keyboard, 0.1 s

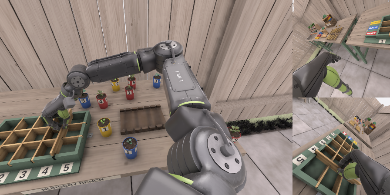R -321 394 326, -5 100 -4, -97 -5 -24, 1, tips 16 41 124, 21 57 125, 4 56 125, -10 40 66, -22 39 60. L -538 248 -143, 0 100 1, 90 0 -44, 96, tips 15 12 123, 21 -106 124, 4 -106 125, -13 -107 122, -28 -104 102. Base. Head -59 38. Camera 1286, 0 61 79, 100 0 0

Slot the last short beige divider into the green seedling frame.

R> a1 s1 x1
